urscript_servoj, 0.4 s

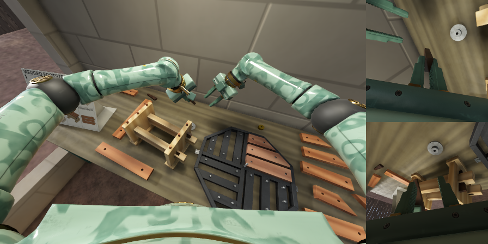R joints 75 30 -72 67 126 -86 109, 570 -116 203, -1 57 -82, -82 -47 -32, 40. L joints 84 20 -88 88 86 -68 -63, 558 -18 224, 37 -40 -84, -35 78 -52, 10. Torso joints 407. Base. Camera 119 2 616, 61 2 -80, 3 -100 0
servoj([1.3061, 0.5184, -1.2601, 1.1612, 2.2057, -1.4986, 1.9108]) # right
rq_move(162) # right
servoj([1.4594, 0.3469, -1.5319, 1.5304, 1.4928, -1.1805, -1.0944]) # left
rq_move(231) # left
set_torso([0.407])
set_base([0.000, 0.000, 0.0000])

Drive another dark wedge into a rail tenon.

servoj([1.5611, 0.4782, -1.4960, 1.4325, 1.8578, -1.3961, -1.1456]) # left
rq_move(255) # left
set_base([0.000, 0.000, 0.0001])
